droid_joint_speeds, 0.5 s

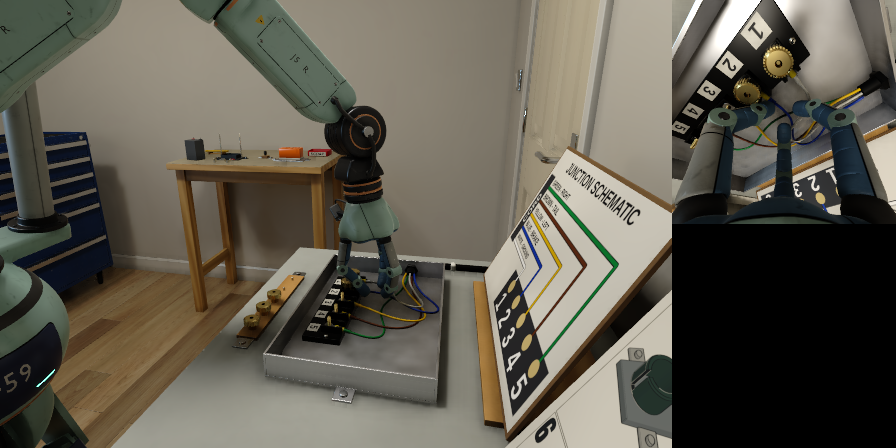R joints -29 43 88 -12 36 19, 512 277 28, 14 0 -99, 94 32 13, 24, tips 0 -20 146, 17 10 147, -17 10 146. Torso joints 290. Base. Camera 622 -348 343, -26 91 -31, 96 26 -3

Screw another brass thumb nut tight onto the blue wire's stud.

[0.01, -0.07, 0.02, 0.02, 0.05, -0.03, 0.83, 0.000, 0.000, 0.000, 0.000, 0.000, 0.000, 0.000, 0.000, 0.000, 0.000, 0.000, 0.000, 0.000]
